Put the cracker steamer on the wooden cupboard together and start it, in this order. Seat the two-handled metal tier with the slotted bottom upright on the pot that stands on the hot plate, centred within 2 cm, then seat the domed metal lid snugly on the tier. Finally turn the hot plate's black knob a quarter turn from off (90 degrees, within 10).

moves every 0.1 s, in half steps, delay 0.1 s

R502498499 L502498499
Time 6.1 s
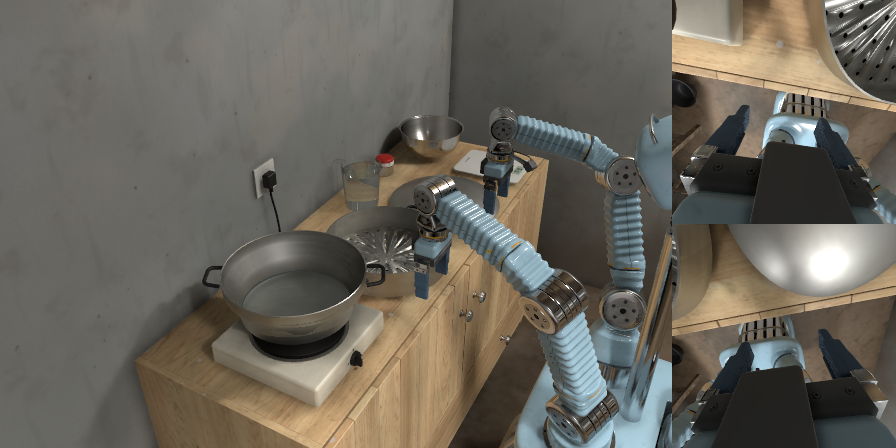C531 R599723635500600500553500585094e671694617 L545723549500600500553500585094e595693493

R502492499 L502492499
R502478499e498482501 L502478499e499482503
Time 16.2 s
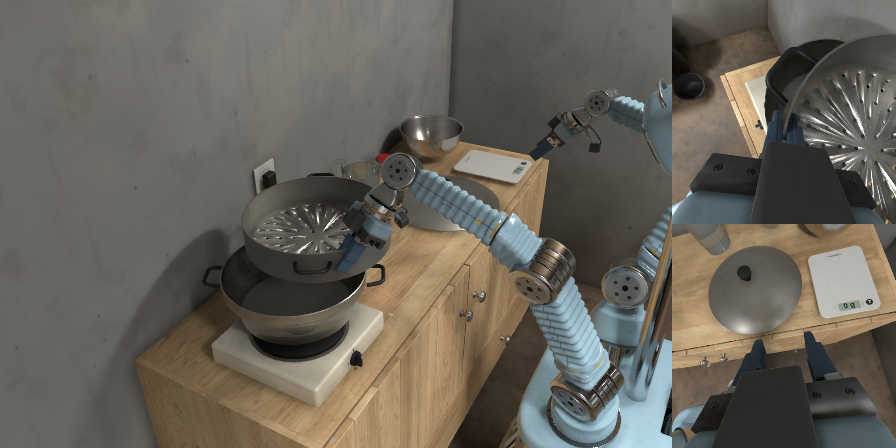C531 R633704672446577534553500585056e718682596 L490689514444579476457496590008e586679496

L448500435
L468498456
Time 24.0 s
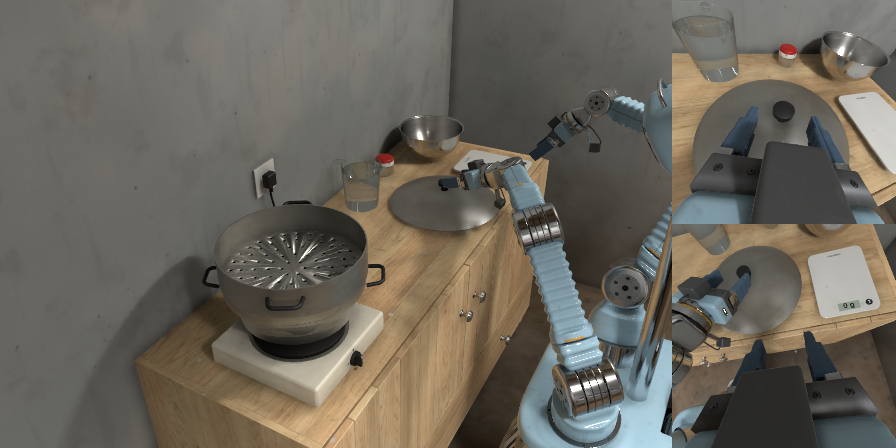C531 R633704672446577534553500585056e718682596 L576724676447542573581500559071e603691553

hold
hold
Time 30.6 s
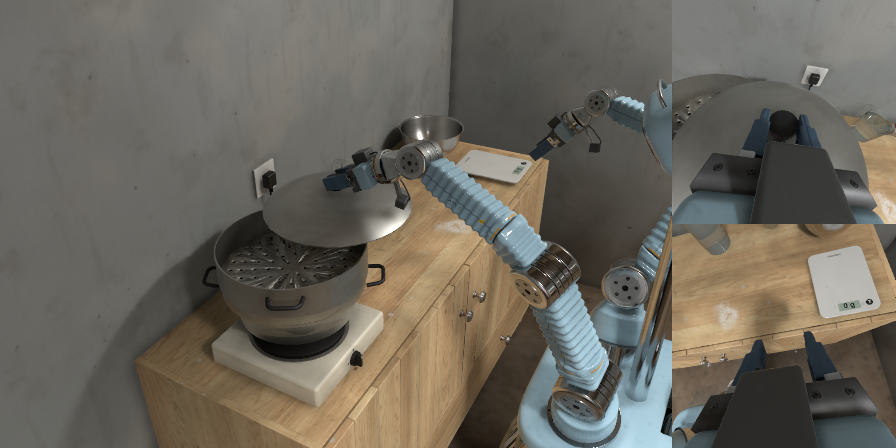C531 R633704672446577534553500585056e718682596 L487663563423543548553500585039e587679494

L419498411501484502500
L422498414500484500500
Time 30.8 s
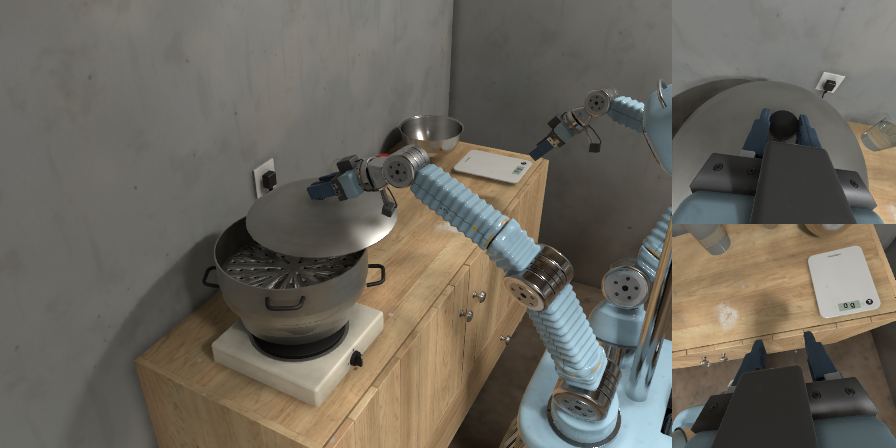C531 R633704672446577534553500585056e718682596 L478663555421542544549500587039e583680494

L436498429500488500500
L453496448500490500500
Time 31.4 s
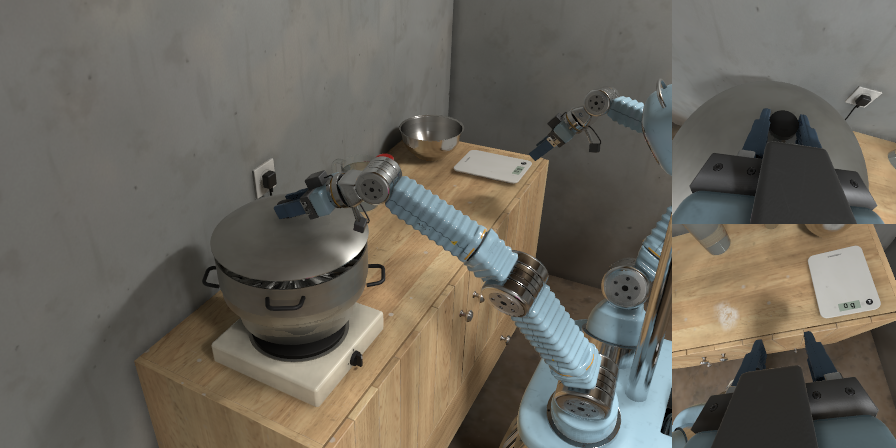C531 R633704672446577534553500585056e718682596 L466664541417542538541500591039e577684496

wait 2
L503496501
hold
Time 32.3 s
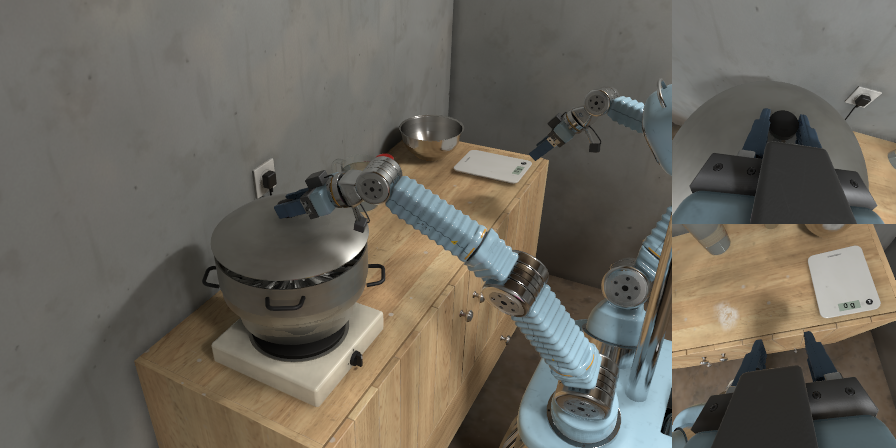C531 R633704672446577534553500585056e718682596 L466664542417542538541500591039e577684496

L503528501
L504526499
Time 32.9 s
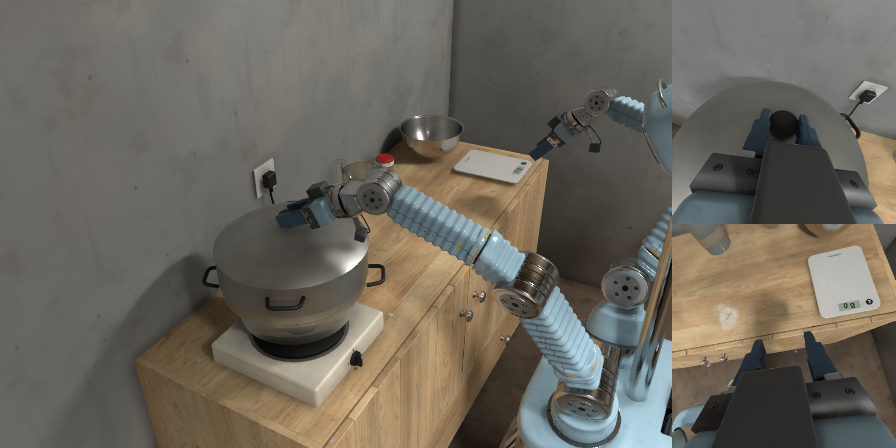C531 R633704672446577534553500585056e718682596 L466670542417542538541500591039e580682492

hold
hold
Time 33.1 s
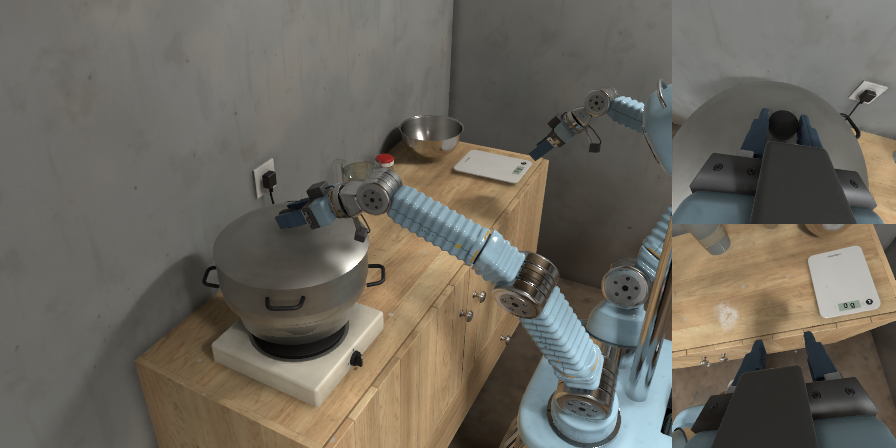C531 R633704672446577534553500585056e718682596 L466670542417542537541500591056e580682492

hold
hold
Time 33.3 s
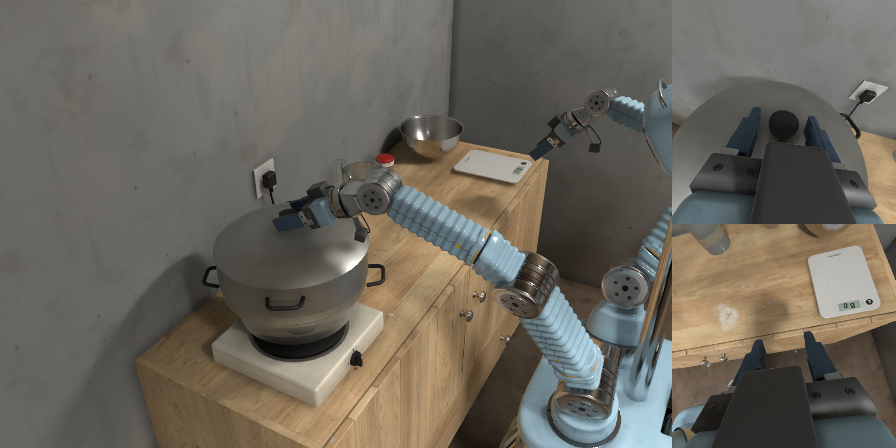C531 R633704672446577534553500585056e718682596 L466670542417542538541500591064e580682492

hold
L521484488
L545474476500500500468
L573470460
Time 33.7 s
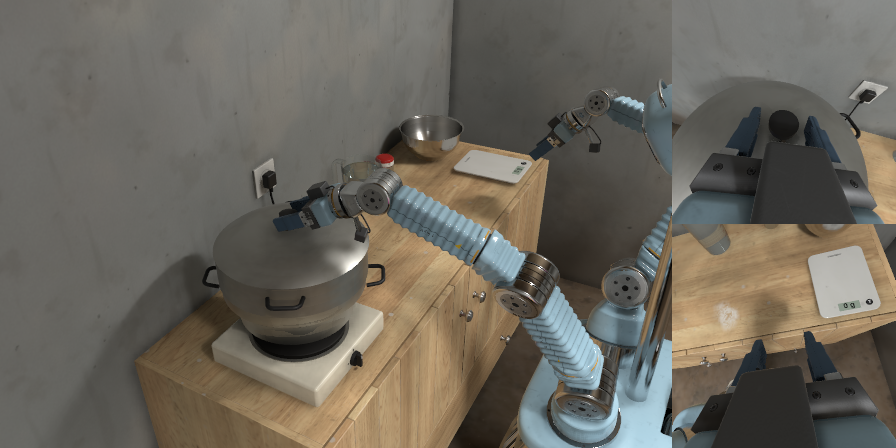C531 R633704672446577534553500585056e718682596 L468669541417542537541500591064e584680490

L587484451500502500500
L594502441
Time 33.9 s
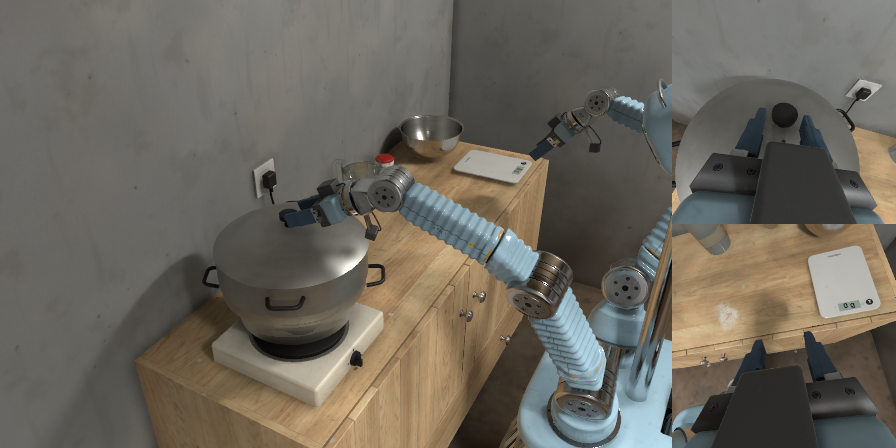C531 R633704672446577534553500585056e718682596 L476666537417542538541500591035e592678485

L594518436501502502500
L593528437
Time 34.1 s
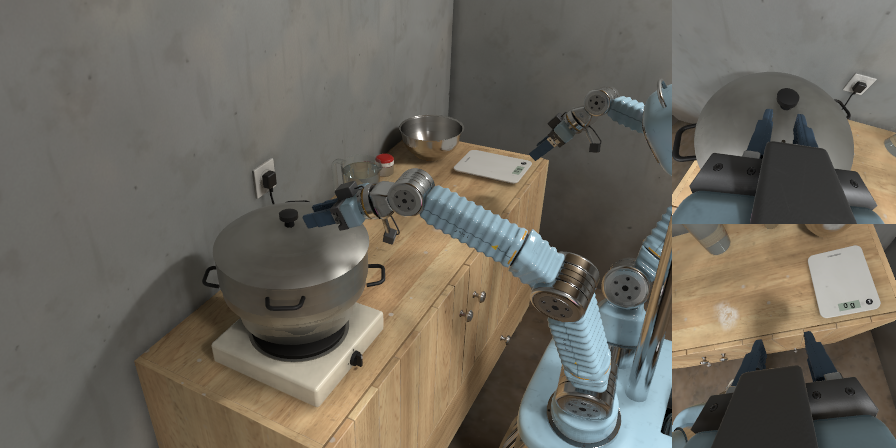C531 R633704672446577534553500585056e718682596 L485667531417541538542500591032e603676479

L592536435503502501500e617496454
L583548440503504501500
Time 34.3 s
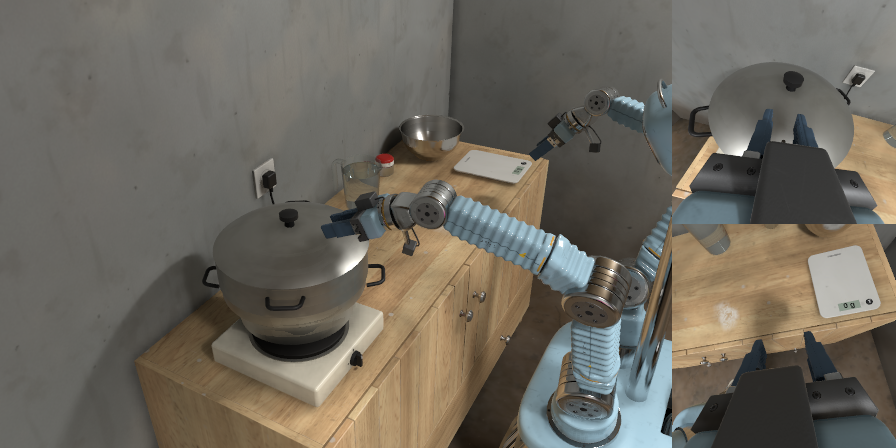C531 R633704672446577534553500585056e717682596 L494670525417540539542500591032e615675474

L575564441
L560580448501504504500
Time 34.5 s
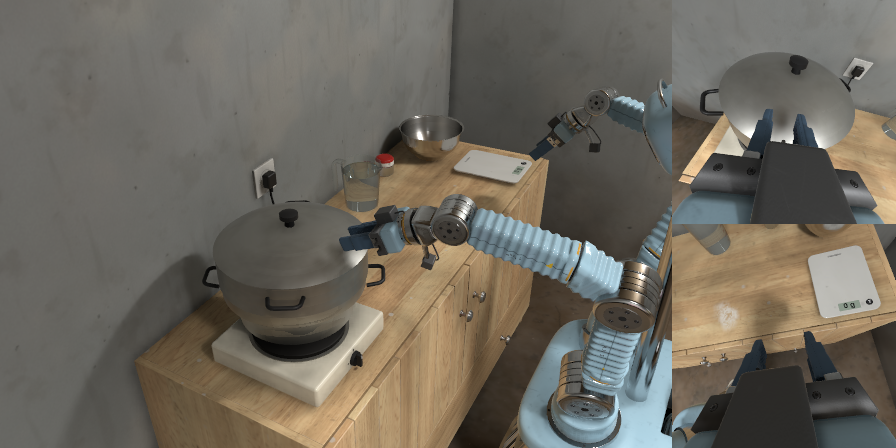C531 R633704672446577534553500585056e717682596 L502676519417538540543500590032e625676470

L548590454501506504500
L535600461504506505500
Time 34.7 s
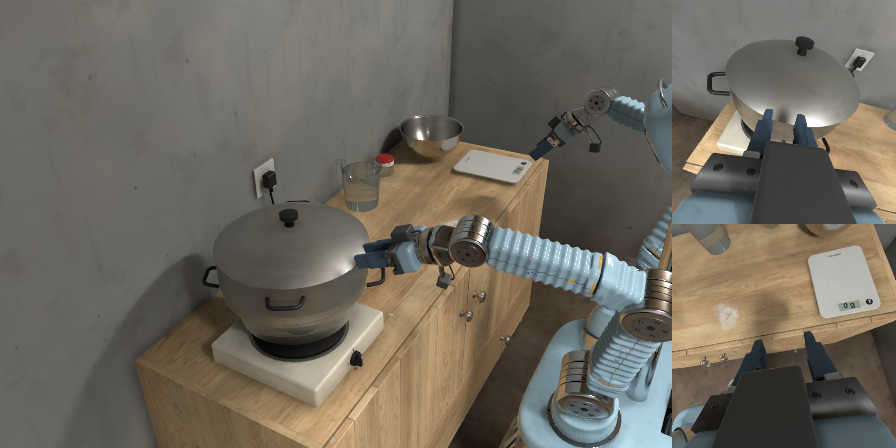C531 R633704672446577534553500585056e717682596 L508686513417536542545500589032e632679465

L526604466504506505500
L516606471504506505500
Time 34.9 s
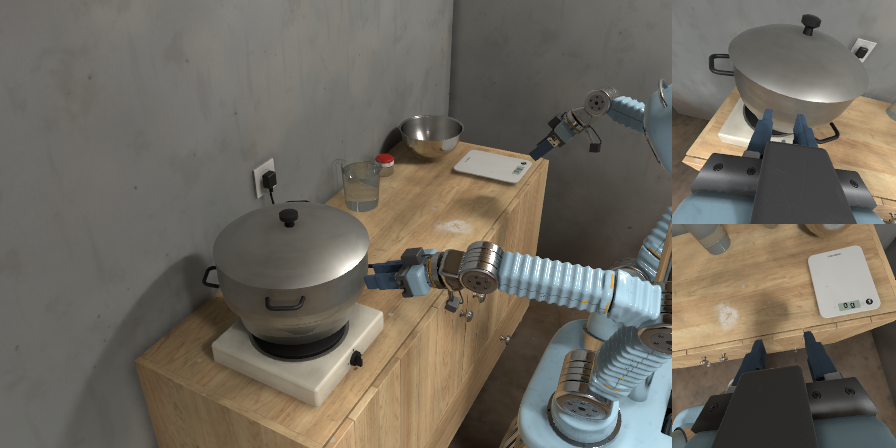C531 R633704672446577534553500585056e717682596 L511694511417535544546500589032e636682459

L510608473502506506500
L506610475502506506500
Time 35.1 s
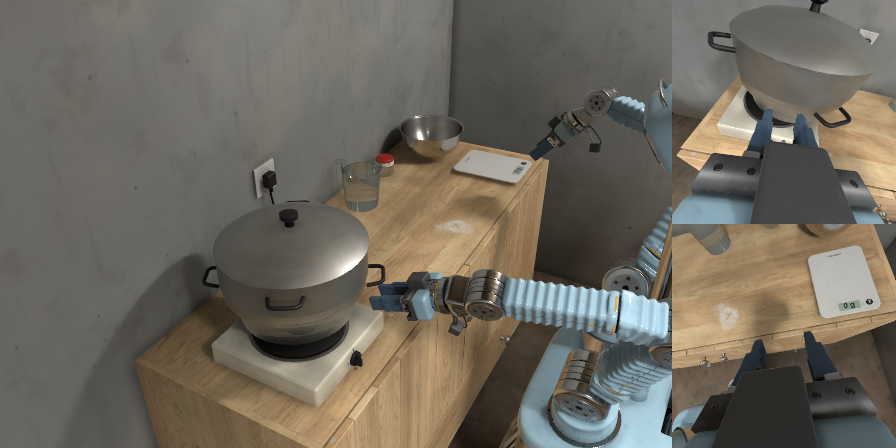C531 R633704672446577534553500585056e718682596 L512705508417532546548499588032e636686453

L506610475502504506500
L505606477504504505500
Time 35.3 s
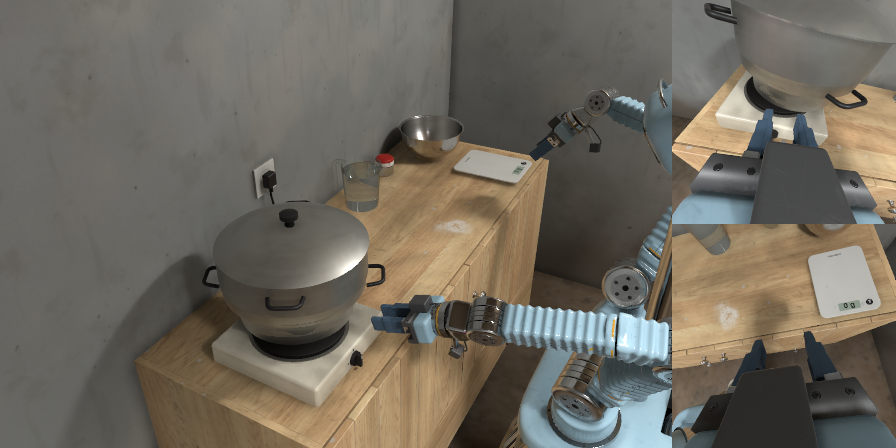C531 R633704672446577534553500585056e718682596 L513716506417530548550500587032e634691446

L506602479504504505500
L504584482503504503500
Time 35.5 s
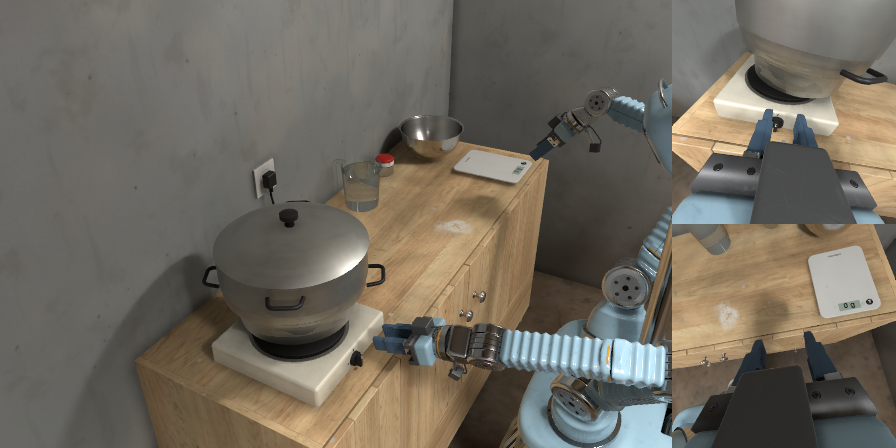C531 R633704672446577534553500585056e718682596 L513726503417527549551500586032e632697439

L504560486501504502500
L502532493
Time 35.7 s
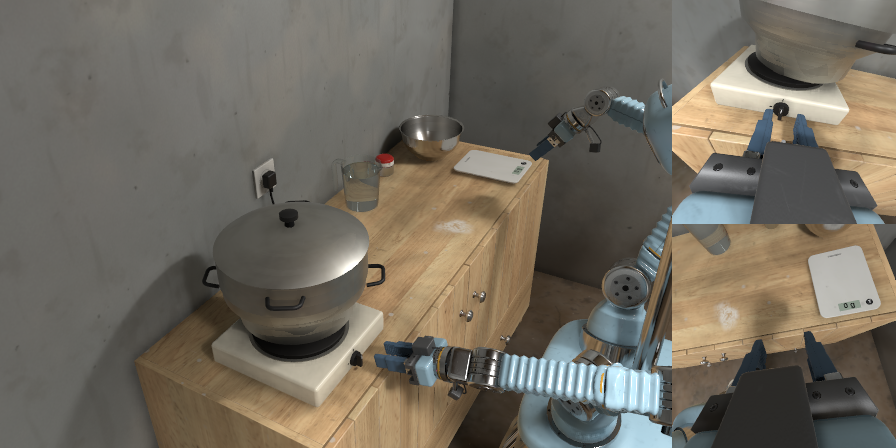C531 R633704672446577534553500585056e718682596 L513735502418526551552500585032e630702434

hold
hold
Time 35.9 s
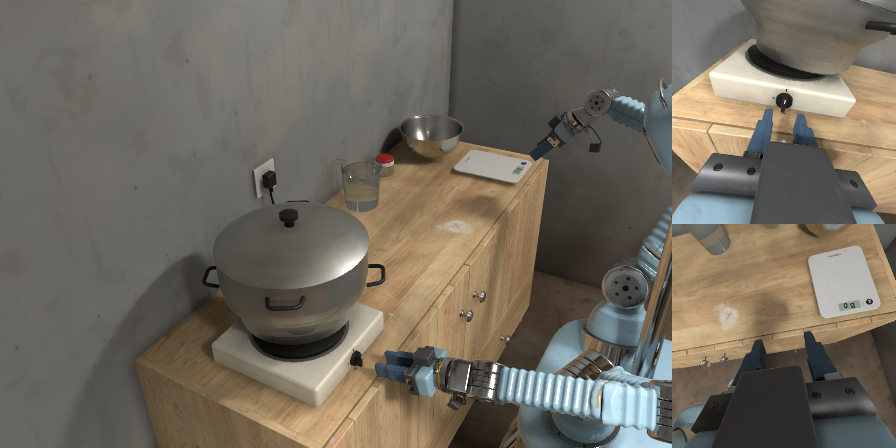C531 R633704672446577534553500585056e718682596 L514737501418525551553500585032e629703433

hold
L492502503504500507500
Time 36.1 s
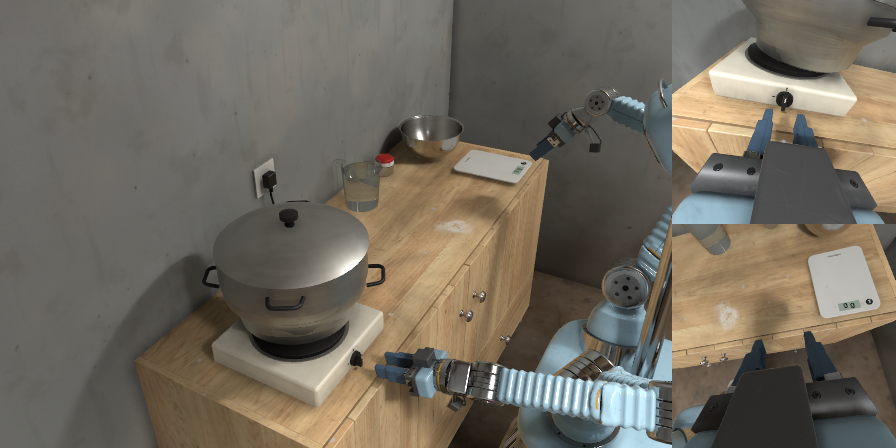C531 R633704672446577534553500585056e718682596 L514737501418526551553500585032e629703434

L484508510508500512500
L474514515513500519500
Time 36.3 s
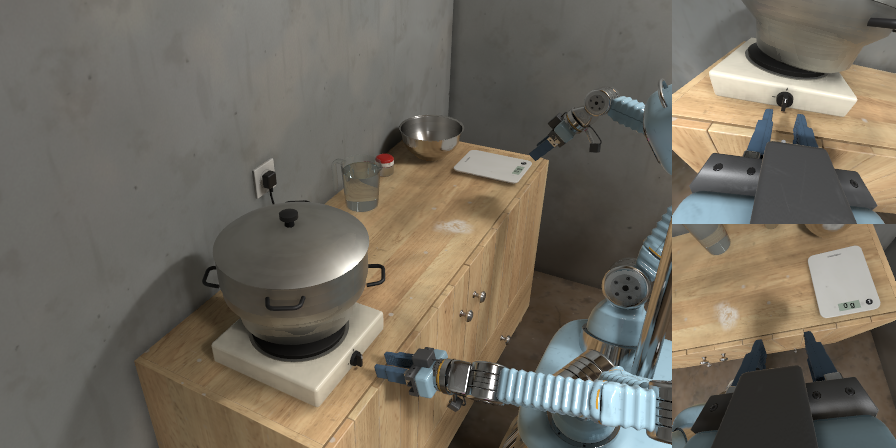C531 R633704672446577534553500585056e718682596 L513738502417523552553500585032e627706431

L469516521514500523500
L465516522515500525500
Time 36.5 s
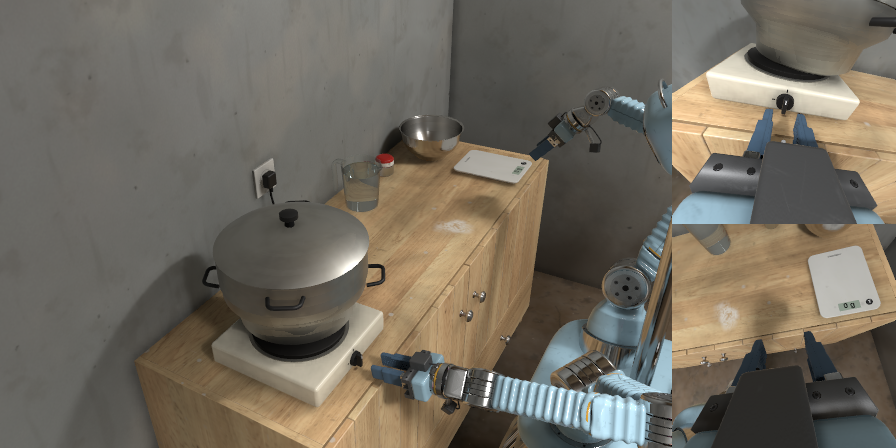C531 R633704672446577534553500585056e718682596 L510740503416515553553500585032e620712427

L465516522514500523494
L467510522509498514500
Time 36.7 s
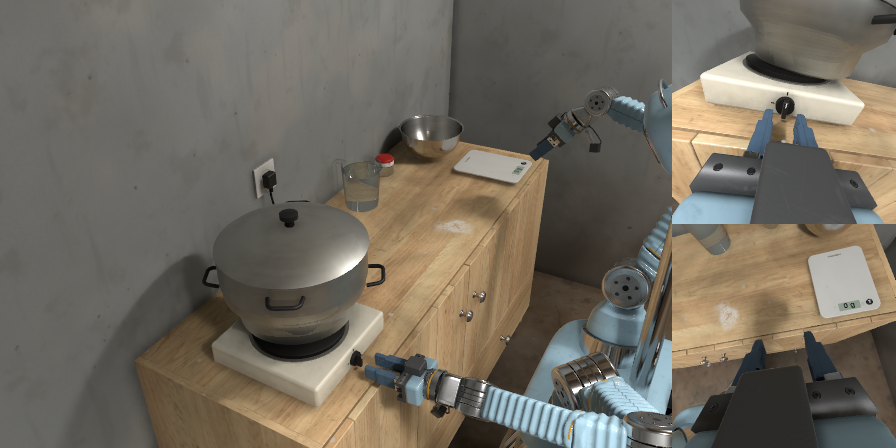C531 R633704672446577534553500585056e718682596 L506742506416505553553500585032e613720423

L471504520504498507500
L482498515
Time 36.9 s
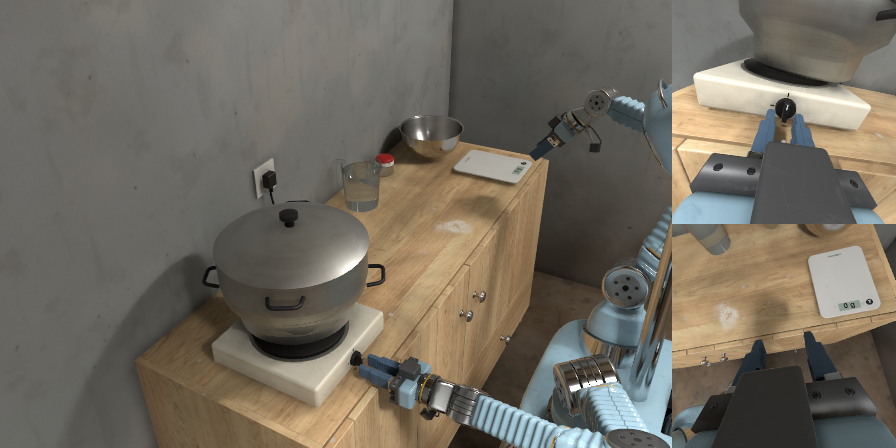C531 R633704672446577534553500585056e718682596 L503743508415500553553500585026e607722423

hold
R502498499 L500496500500500500500
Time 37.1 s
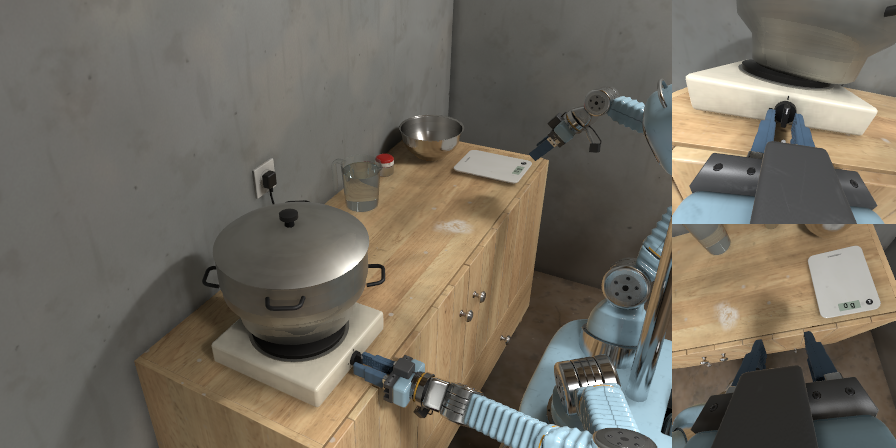C531 R633704672446577534553500585056e718682596 L501743509415500553553500585026e606722424

L502496499500500500474
hold
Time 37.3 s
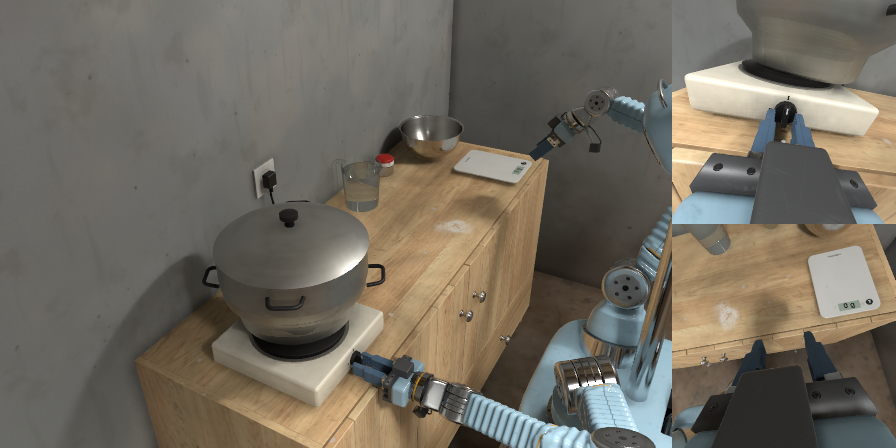C531 R633704672446577534553500585056e718682596 L501743509415500553553500585025e606722424

hold
hold
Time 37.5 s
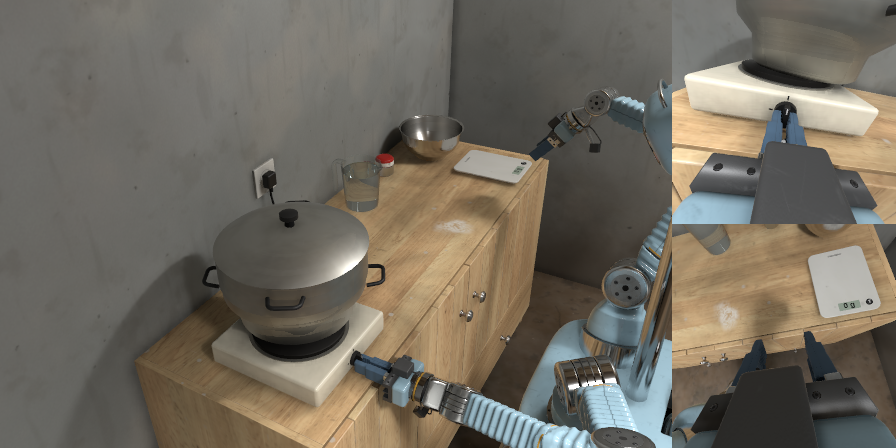C531 R633704672446577534553500585056e718682596 L501743509415500553553500585008e606722424

hold
hold
L501496497520500489500
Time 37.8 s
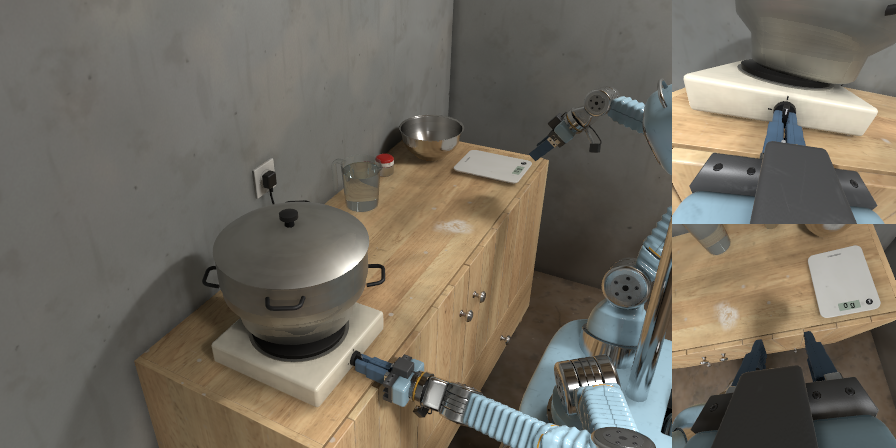C531 R633704672446577534553500585056e718682596 L501743509415500553553500585008e606722424

L501496497542500475500
L501496496564500459500
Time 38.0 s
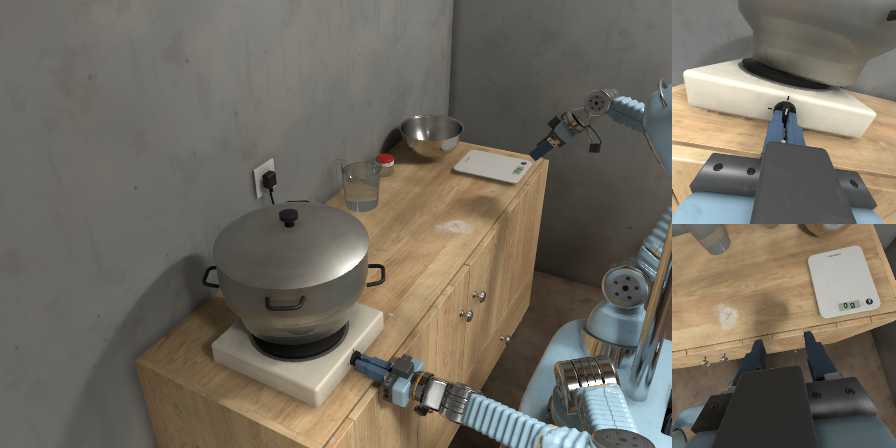C531 R633704672446577534553500585056e718682596 L501743509415500553552486584008e605724423

L499496496581500451500
L498496494591500444500
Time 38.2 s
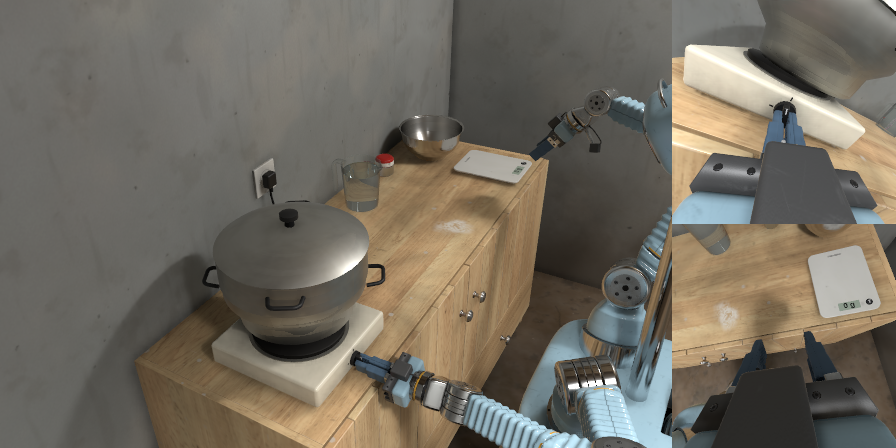C531 R633704672446577534553500585056e718682596 L502743510415500553546450573008e605728421

L497498492596500440500
L497498491596498440500
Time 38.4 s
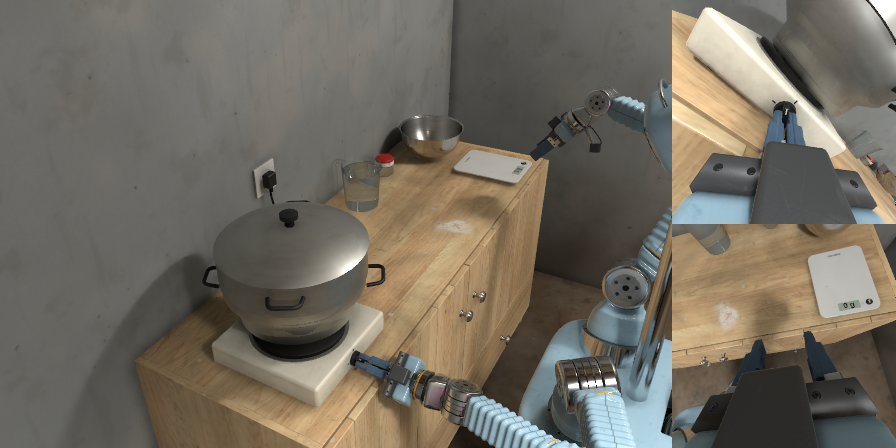C531 R633704672446577534553500585056e718682596 L502742510416500554537428559008e604734419

L494500489591498444500
L494502487577498453500
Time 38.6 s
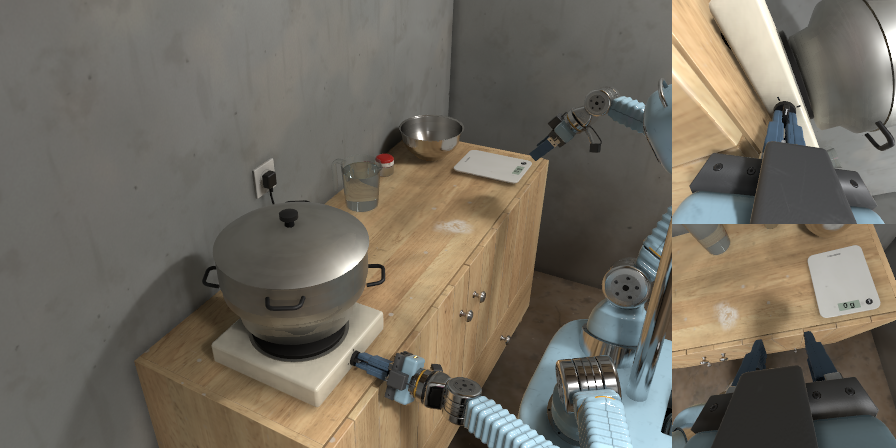C531 R634704672446577534553500585056e718681596 L502742511416500554521408533008e603740418

L493506485561498462500
L493508485545498470500
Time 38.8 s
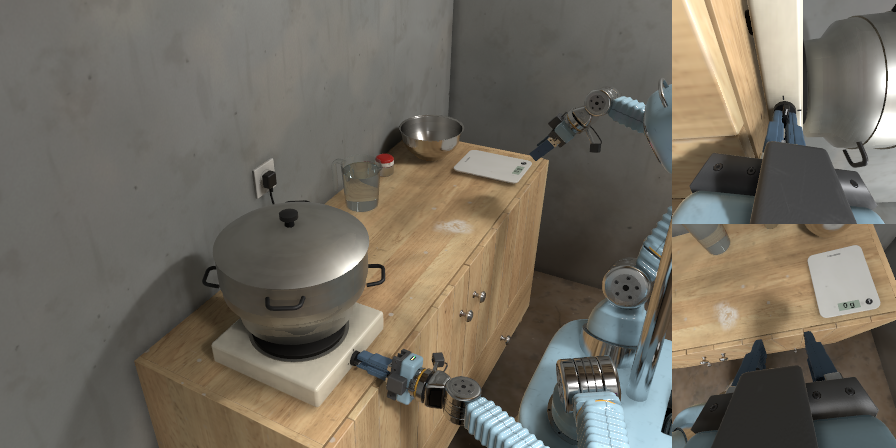C531 R634704672446577534553500585056e718681596 L502741511416499554510401513008e603744418

L493508485529498480500
L493510485515496489500
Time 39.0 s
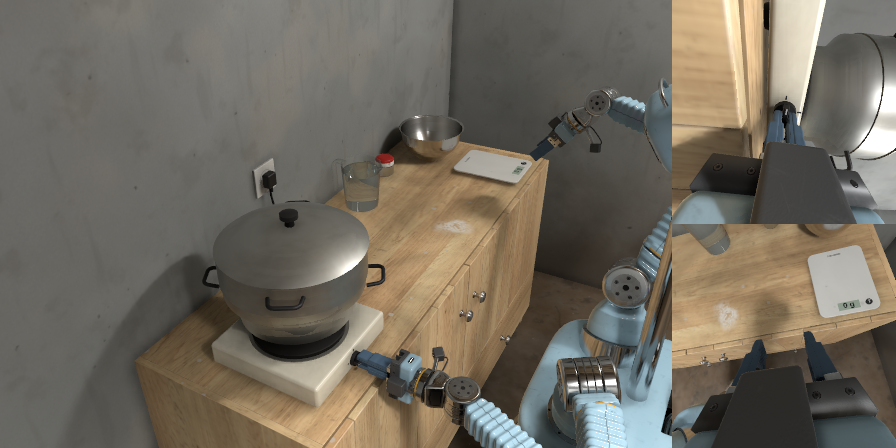C531 R634704672446577534553500585056e718681596 L502741511416499554503400503008e602746417

hold
hold
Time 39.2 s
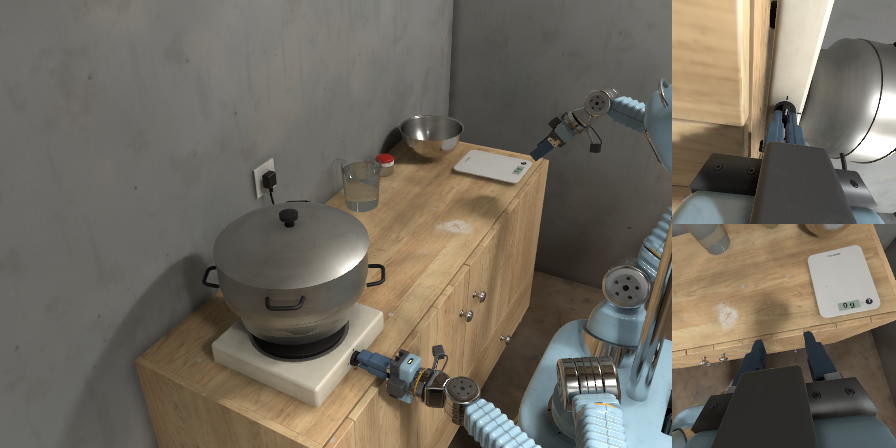C531 R634704672446577534553500585056e718682596 L502741511416498554502400500008e602747417

hold
L492512484501496496515
hold
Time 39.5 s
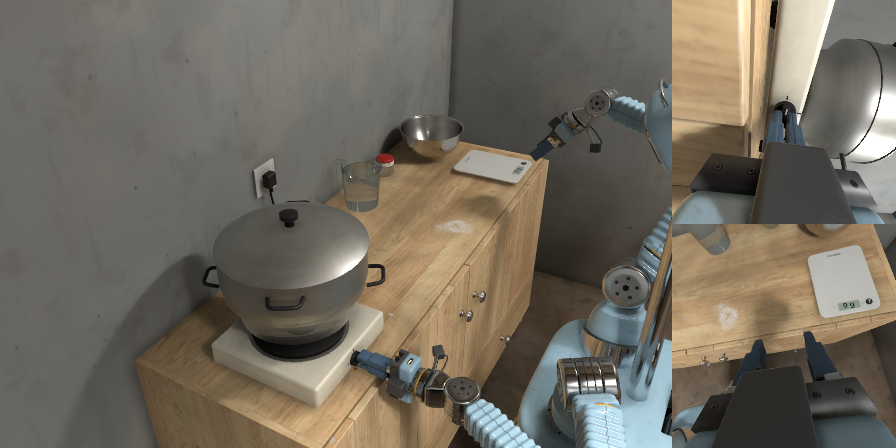C531 R634704672446577534553500585056e718682596 L502741511416498554502400500008e602747417

hold
hold
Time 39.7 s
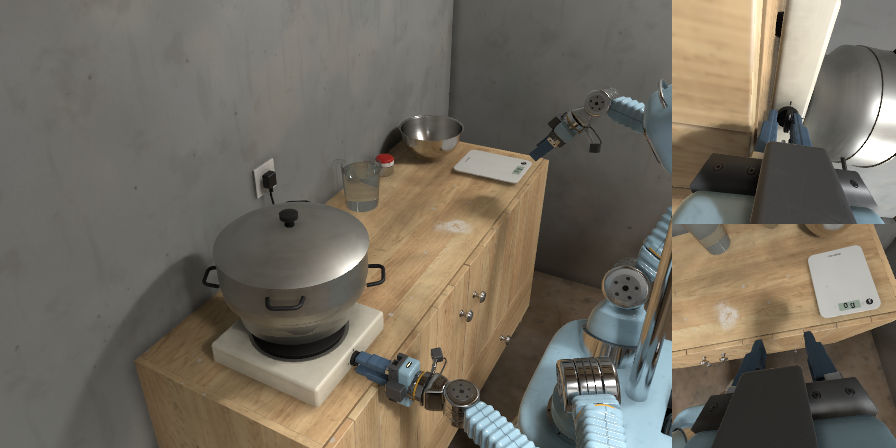C531 R633704672446577534553500585056e718682596 L501743509415499553501400500023e603747417

L508498493
L518502479
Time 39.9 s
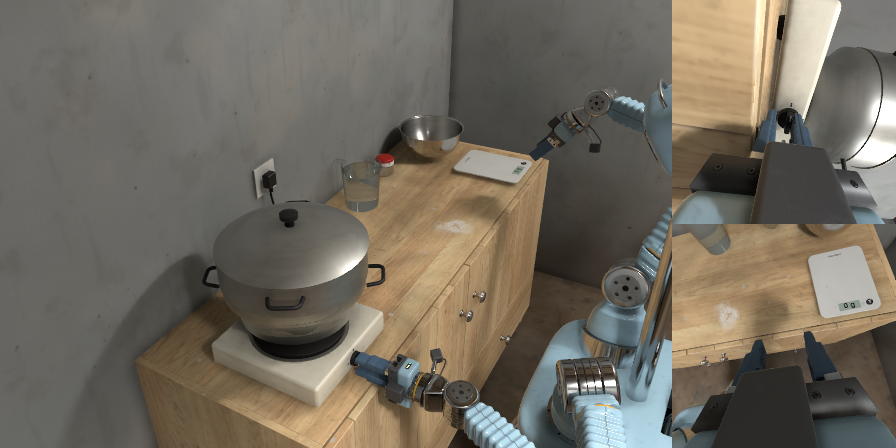C531 R633704672446577534553500585056e718682596 L501743509415500553500400500023e603747417

L533500466
L547496459
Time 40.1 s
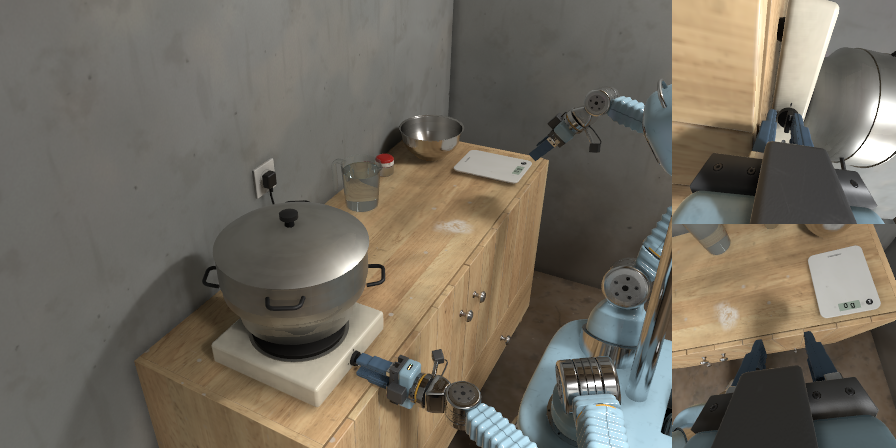C531 R633704672446577534553500585056e718682596 L504744505415500553500400500023e608747416

L551488464
L545486472
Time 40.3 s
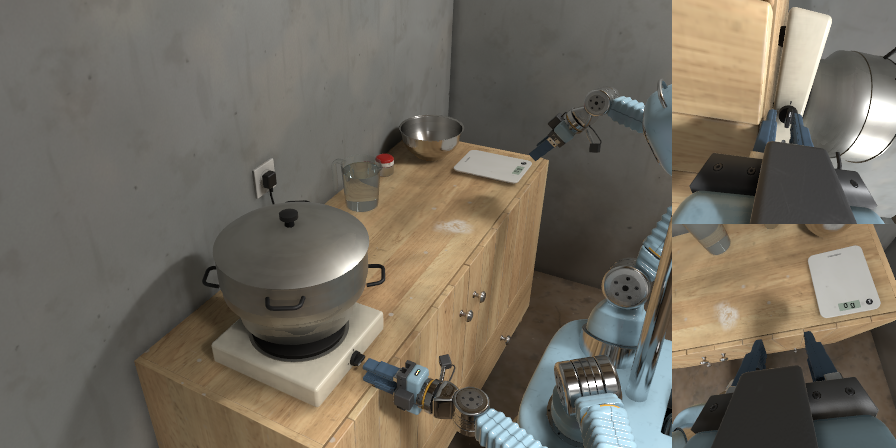C531 R633704672446577534553500585056e718682596 L508743502415500552500400500023e617746415

L530490483
L515494493
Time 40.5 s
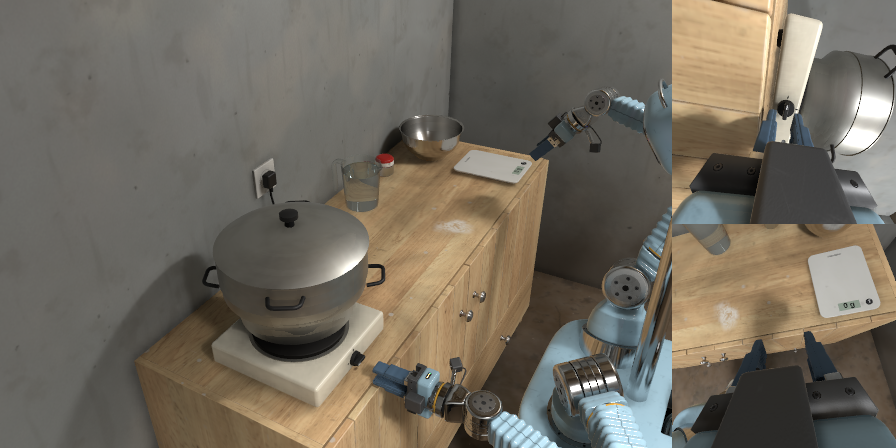C531 R633704672446577534553500585056e718682596 L512742500415500553500400500023e622745415

hold
L500496500
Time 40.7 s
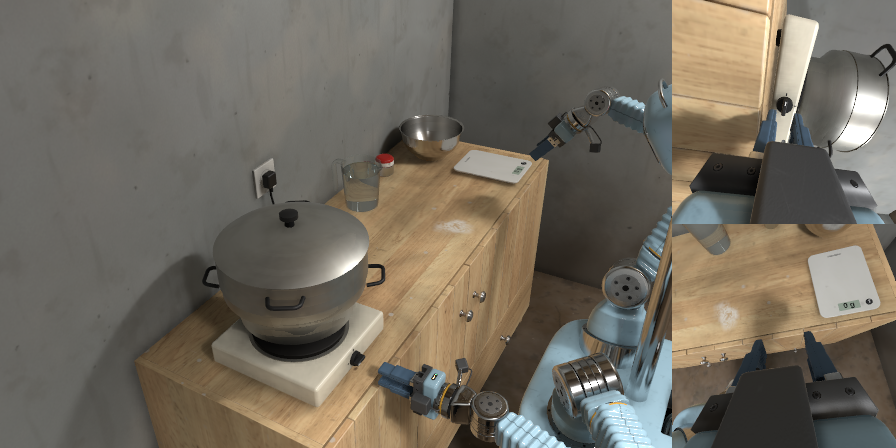C531 R633704672446577534553500585056e718682596 L513742499415500553500400500023e622745415

hold
hold
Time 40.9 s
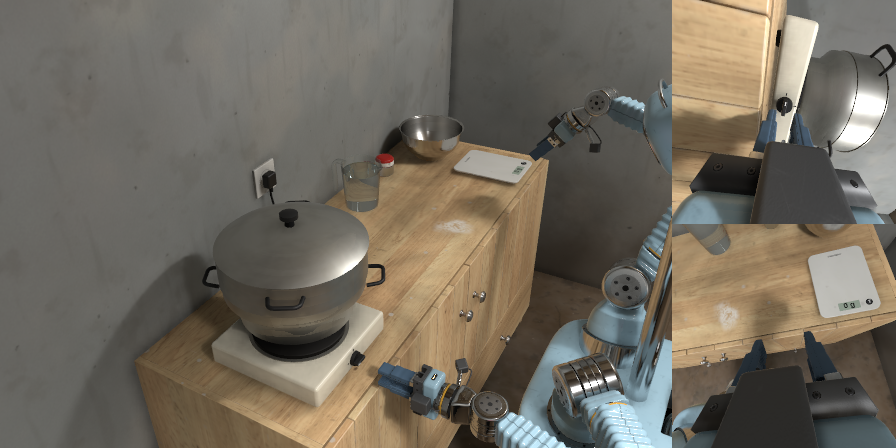C531 R633704672446577534553500585056e718682596 L513742499415500553500400500023e623745415

hold
hold
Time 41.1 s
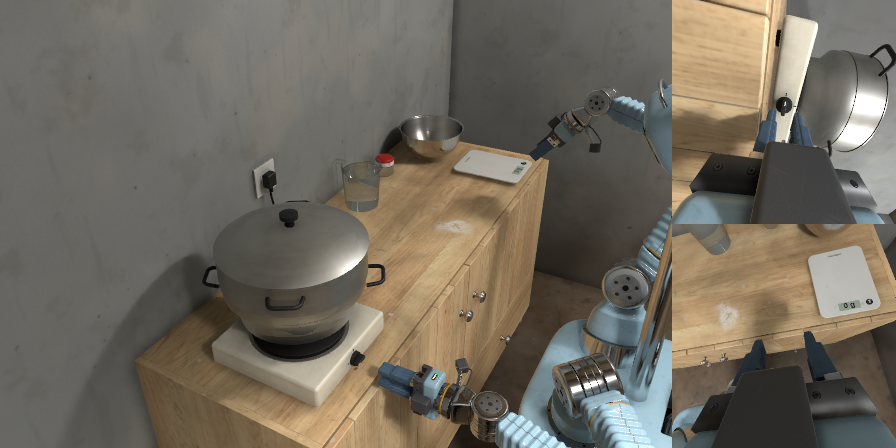C531 R633704672446577534553500585056e718682596 L513742499415500553500400500023e623745415

hold
hold
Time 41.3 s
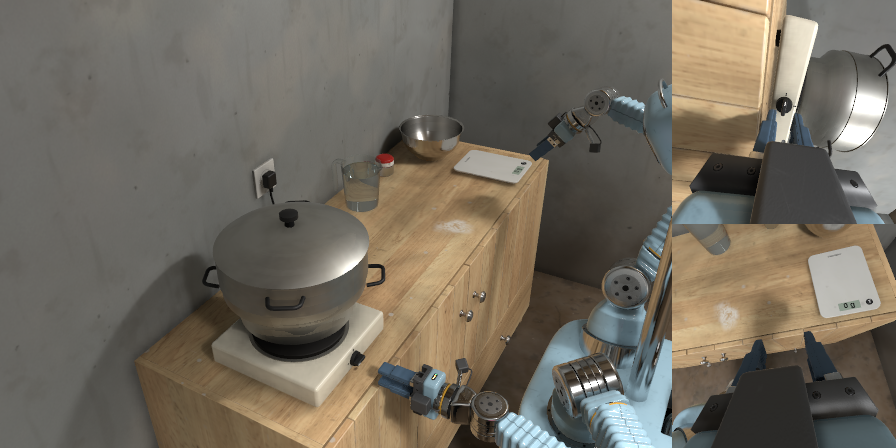C531 R633704672446577534553500585056e718682596 L513742499415500553500400500023e622745415

hold
hold
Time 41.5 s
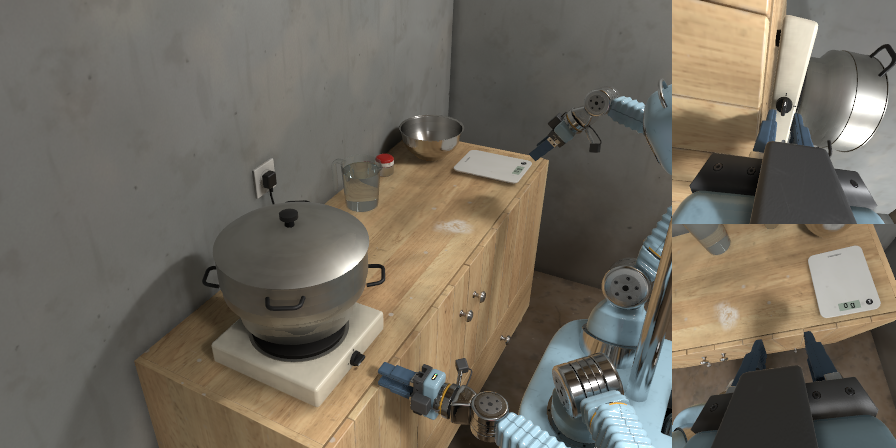C531 R633704672446577534553500585056e718682596 L513742499415500553500400500023e622745415

done
